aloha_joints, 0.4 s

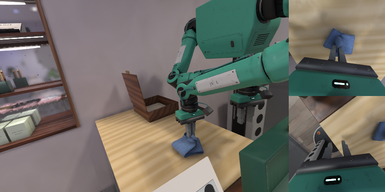R joints 41 -13 -94 95 42 -101 31, 243 216 113, 0 -1 -100, 96 -28 1, 32. L joints 66 35 -105 107 62 -70 -17, 461 129 77, -1 0 -100, 99 -11 -1, 8. Torso joints 804. Base. Camera 798 538 434, -32 -90 -29, -92 38 -14
[1.160, 0.607, -1.834, 1.859, 1.079, -1.218, -0.297, 0.07, 0.709, -0.223, -1.645, 1.654, 0.733, -1.760, 0.537, 0.29, 0.804, 0.000, 0.000, 0.000]

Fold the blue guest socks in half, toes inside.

[1.096, 0.613, -1.889, 1.870, 0.983, -1.166, -0.309, 0.14, 0.709, -0.222, -1.645, 1.655, 0.733, -1.760, 0.537, 0.29, 0.804, 0.000, 0.000, 0.000]
